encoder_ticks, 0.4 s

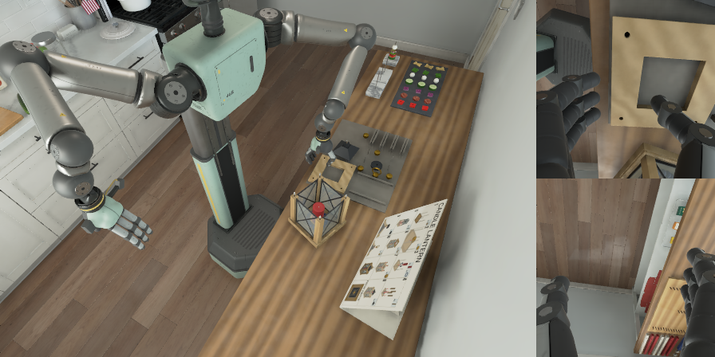R joints 40 138 -50 121 -71 30 67, 201 -593 423, 1 0 -100, 91 41 1, 126, tips 0 -75 145, 23 74 147, 0 74 147, -23 74 147. L joints 83 41 -125 118 -56 -23 -7, 360 200 71, 0 0 -100, 98 18 0, 57, tips 0 38 145, 23 -36 147, 0 -37 146, -23 -37 147. Torso joints 931. Base. Camera 810 -639 1188, -41 44 -80, 78 62 -6
2505,3621,1482,3426,1238,2390,2810,126,0,-75,145,23,74,147,0,74,147,-23,74,147,2987,2509,631,3394,1405,1786,1965,57,0,38,145,23,-36,147,0,-37,146,-23,-37,147,931,0,0,2048

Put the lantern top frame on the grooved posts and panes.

2505,3622,1482,3425,1237,2391,2810,126,0,-75,145,23,74,147,0,74,147,-23,74,147,2921,2495,632,3322,1453,1771,1912,58,0,39,145,23,-37,147,0,-37,147,-23,-36,147,930,0,0,2048
